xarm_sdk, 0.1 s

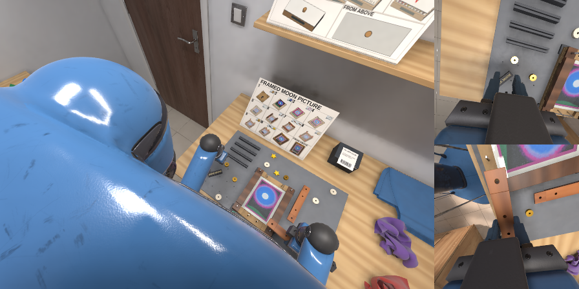R 285 -151 116, 1 -1 -100, 100 2 1, 31. L 348 280 124, 24 2 -97, 16 -99 2, 30. Base. Camera 79 46 862, 38 35 -86, 68 -74 0
right.set_servo_cartesian([284.6, -151.4, 116.2, 179.6, 0.4, 91.0])
right.set_gripper_position(278)
left.set_servo_cartesian([348.0, 280.4, 124.1, 179.0, -14.1, 9.5])
left.set_gripper_position(270)
base.move(0.0, 0.0, 0.0)

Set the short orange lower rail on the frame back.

right.set_servo_cartesian([279.0, -102.4, 121.0, 179.9, 0.0, 92.5])
right.set_gripper_position(0)
left.set_servo_cartesian([348.4, 280.6, 123.7, 179.0, -14.1, 9.5])
base.move(0.1, 0.1, 0.0)
